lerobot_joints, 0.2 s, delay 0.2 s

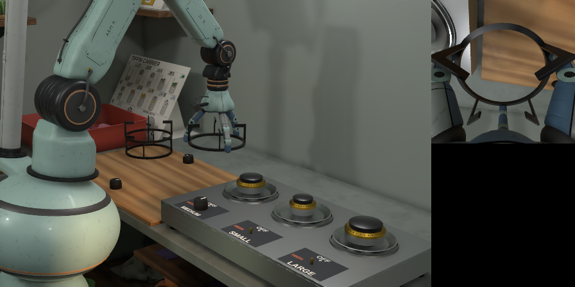R joints -2 19 113 0 40 -69, 427 19 165, -1 0 -100, 31 95 0, 142, tips 0 -88 143, 76 43 143, -75 43 143. Torso joints 276. Base. Camera -638 -1339 673, 59 75 -29, 79 -61 1
{"j1.pos": -2.5, "j2.pos": 19.4, "j3.pos": 112.9, "j4.pos": -0.5, "j5.pos": 40.5, "j6.pos": -68.8, "grip.pos": 100, "thumb_x.pos": 0.0, "thumb_y.pos": -87.8, "thumb_z.pos": 142.5, "index_x.pos": 75.6, "index_y.pos": 43.0, "index_z.pos": 142.8, "middle_x.pos": -75.4, "middle_y.pos": 43.2, "middle_z.pos": 142.7, "t1.pos": 276.2, "forward.pos": 0.0, "left.pos": 0.0, "turn_left.pos": 0.0}

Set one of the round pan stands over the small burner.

{"j1.pos": 13.1, "j2.pos": 19.5, "j3.pos": 113.0, "j4.pos": 2.4, "j5.pos": 40.6, "j6.pos": -82.8, "grip.pos": 100, "thumb_x.pos": 0.0, "thumb_y.pos": -70.7, "thumb_z.pos": 147.9, "index_x.pos": 50.0, "index_y.pos": 29.1, "index_z.pos": 150.5, "middle_x.pos": -50.3, "middle_y.pos": 29.0, "middle_z.pos": 150.3, "t1.pos": 276.3, "forward.pos": 0.0, "left.pos": 0.0, "turn_left.pos": 0.0}
